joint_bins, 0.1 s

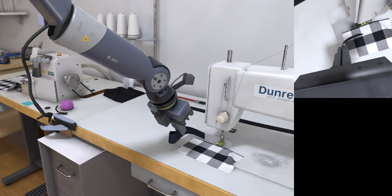R joints 61 39 84 14 25 -21, 367 -508 832, 35 -42 -83, -78 -63 -1, 2. Torso joints 369. Camera -261 -347 1157, 94 -10 -33, -11 -99 -1

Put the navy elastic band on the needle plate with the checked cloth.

131 132 125 127 127 129 3 128
